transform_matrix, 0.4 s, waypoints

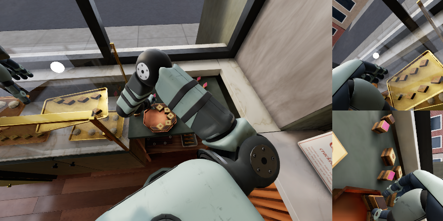R 499 -172 22, -15 -42 -90, 90 -44 6, 14, tips 13 22 104, 13 60 106, 5 37 57, -8 35 51. L 471 168 393, 0 0 -100, -100 0 0, 81, tips 13 10 103, 18 -89 104, 3 -89 105, -11 -90 102. Base. Head -30 58. Camera 114 -33 616, 46 -26 -85, -50 -87 0
right matrix: 0.420 0.895 -0.150 0.499 0.793 -0.442 -0.419 -0.172 -0.441 0.057 -0.896 0.022; gripper: 0.014; thumb: 0.013 0.022 0.104; index: 0.013 0.060 0.106; middle: 0.005 0.037 0.057; ring: -0.008 0.035 0.051
left matrix: 0.000 -1.000 -0.002 0.471 -1.000 0.000 0.000 0.168 0.000 0.002 -1.000 0.393; gripper: 0.081; thumb: 0.013 0.010 0.103; index: 0.018 -0.089 0.104; middle: 0.003 -0.089 0.105; ring: -0.011 -0.090 0.102
base: 0.000 0.000 0.000
head: -0.522 1.014

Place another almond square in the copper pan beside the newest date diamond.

right gripper: 0.017; thumb: 0.012 0.019 0.104; index: 0.013 0.060 0.105; middle: 0.005 0.037 0.061; ring: -0.008 0.034 0.055
left matrix: 0.000 -1.000 -0.002 0.471 -1.000 0.000 0.001 0.168 -0.001 0.002 -1.000 0.393
